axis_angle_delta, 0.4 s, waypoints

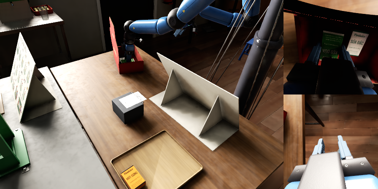R 398 -216 157, 49 -19 -85, -36 -93 0, 40. L 631 125 53, 9 8 -99, 63 -77 0, 51. Base. Camera 61 1108 676, 33 -70 -63, -90 -43 0

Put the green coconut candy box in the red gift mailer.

right position: 0.0 0.0 0.0
left position: 0.0 0.0 -0.2; gripper: 6.5
base: 0.0 0.0 0.0
